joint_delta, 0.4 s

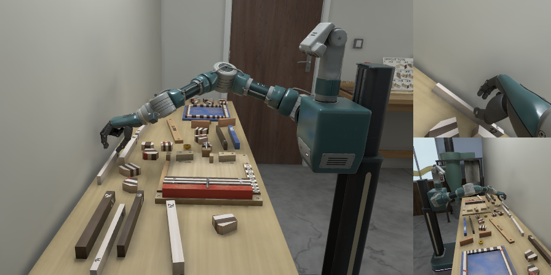R joints 109 21 -116 77 52 -45 78, 758 -15 908, 38 3 -93, 92 8 38, 26, tips 15 26 125, 24 67 125, 6 68 125, -10 40 66, -22 39 59. Torso joints 519. Base. Camera 470 1092 1316, -3 -95 -32, -100 2 3

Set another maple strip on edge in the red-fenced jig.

R458476491464450482561499t500500500i500500500m500500500r500500501l500499500 T501 B500500500
